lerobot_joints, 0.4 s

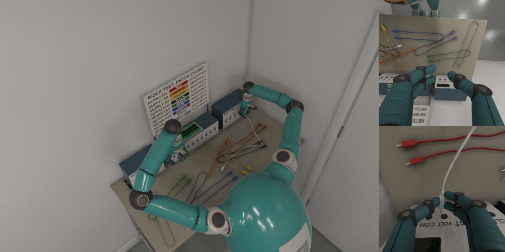R joints 103 88 -80 78 102 -85 -77, 548 -466 932, 3 0 -100, 0 100 0, 5, tips 0 -11 145, 12 12 146, -12 10 146. L joints 145 75 -69 104 129 -114 -18, 369 187 1213, 5 1 -100, 0 100 1, 22, tips 0 20 145, 12 -19 147, -12 -19 147. Torso joints 412. Base. Camera -338 569 2305, 56 -38 -74, -62 -78 -8
{"right_j1.pos": 103.1, "right_j2.pos": 87.9, "right_j3.pos": -80.2, "right_j4.pos": 77.9, "right_j5.pos": 102.1, "right_j6.pos": -85.1, "right_j7.pos": -76.8, "right_grip.pos": 4, "right_thumb_x.pos": 0.0, "right_thumb_y.pos": -11.3, "right_thumb_z.pos": 144.9, "right_index_x.pos": 11.5, "right_index_y.pos": 12.2, "right_index_z.pos": 145.7, "right_middle_x.pos": -11.5, "right_middle_y.pos": 10.4, "right_middle_z.pos": 146.0, "left_j1.pos": 144.7, "left_j2.pos": 75.1, "left_j3.pos": -68.6, "left_j4.pos": 104.1, "left_j5.pos": 129.3, "left_j6.pos": -114.2, "left_j7.pos": -18.1, "left_grip.pos": 17, "left_thumb_x.pos": 0.0, "left_thumb_y.pos": 19.6, "left_thumb_z.pos": 145.2, "left_index_x.pos": 11.5, "left_index_y.pos": -19.0, "left_index_z.pos": 146.7, "left_middle_x.pos": -11.5, "left_middle_y.pos": -19.0, "left_middle_z.pos": 146.7, "t1.pos": 411.8, "forward.pos": 0.0, "left.pos": 0.0, "turn_left.pos": 0.0}

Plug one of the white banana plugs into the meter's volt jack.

{"right_j1.pos": 102.5, "right_j2.pos": 86.5, "right_j3.pos": -80.3, "right_j4.pos": 76.1, "right_j5.pos": 101.9, "right_j6.pos": -84.6, "right_j7.pos": -77.3, "right_grip.pos": 0, "right_thumb_x.pos": 0.0, "right_thumb_y.pos": 5.7, "right_thumb_z.pos": 136.9, "right_index_x.pos": 11.5, "right_index_y.pos": -1.7, "right_index_z.pos": 139.7, "right_middle_x.pos": -11.5, "right_middle_y.pos": -4.6, "right_middle_z.pos": 139.1, "left_j1.pos": 144.7, "left_j2.pos": 75.1, "left_j3.pos": -68.6, "left_j4.pos": 104.2, "left_j5.pos": 129.3, "left_j6.pos": -114.2, "left_j7.pos": -18.1, "left_grip.pos": 17, "left_thumb_x.pos": 0.0, "left_thumb_y.pos": 19.6, "left_thumb_z.pos": 145.2, "left_index_x.pos": 11.5, "left_index_y.pos": -19.2, "left_index_z.pos": 146.2, "left_middle_x.pos": -11.5, "left_middle_y.pos": -19.2, "left_middle_z.pos": 146.2, "t1.pos": 411.9, "forward.pos": 0.0, "left.pos": 0.0, "turn_left.pos": 0.0}
